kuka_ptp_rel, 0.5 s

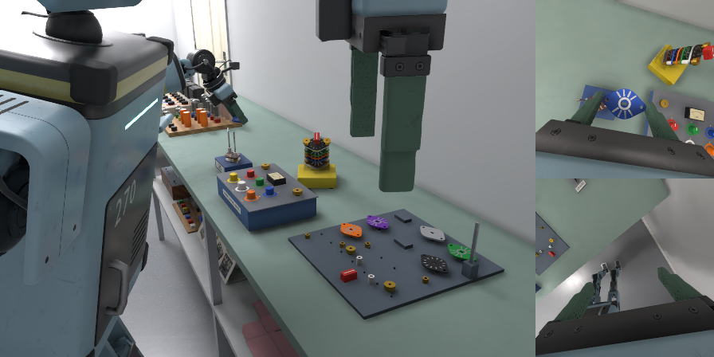R joints -3 139 35 99 137 -90 32, 398 -312 441, 0 0 -100, 0 -100 0, 110. L joints 122 129 -94 100 -96 72 -5, 197 744 199, 46 20 -86, 40 -91 1, 74. Torso joints 490. Base. Camera 325 -639 547, -3 93 -37, 100 2 -4

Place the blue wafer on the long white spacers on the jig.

R: PTP_REL {A1 -0.32, A2 0.01, A3 -0.08, A4 -0.01, A5 -0.06, A6 0.16, A7 -0.06}
L: PTP_REL {A1 1.81, A2 2.42, A3 -2.81, A4 -10.15, A5 2.72, A6 -2.18, A7 -13.05}
L: GRIP(69.8)
SET_torso({t1 0.9})
